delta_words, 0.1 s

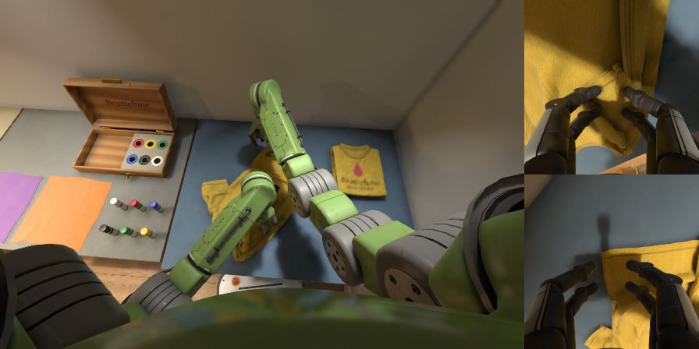R 12 719 486, 1 100 0, 75 -1 -66, 42, tips 19 -29 147, 18 29 147, -18 28 147, -18 -28 147. L -10 750 208, 0 100 0, 75 0 -66, 29, tips 19 22 146, 18 -23 147, -18 -23 147, -18 23 146. Base. Head -6 63. Camera 779, 0 89 45, 100 0 0

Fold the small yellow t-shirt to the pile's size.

R right 0 tipaway 0 close 1t500501500m500500500r500500500 L left 1 down 3 tipaway 0 open 1t500500500i500500500m500500500r500500500 B500500500
